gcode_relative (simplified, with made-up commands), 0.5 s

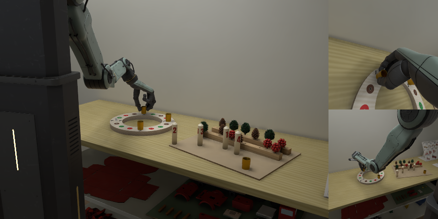R 778 -5 55, 0 1 -100, 64 -77 0, 20, tips 19 37 149, 31 75 150, 7 76 149, -14 52 68. Base. Camera -813 -559 506, 93 26 -26, 27 -96 1

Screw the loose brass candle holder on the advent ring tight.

G91 G1 X0.9 Y0.9 Z-0.2 A-0.5 B-0.1 C-14.5 S6.1
M100 (thumb) -1.8 -13.7 4.0
M100 (index) 1.6 7.9 2.8
M100 (middle) 0.2 5.6 2.6
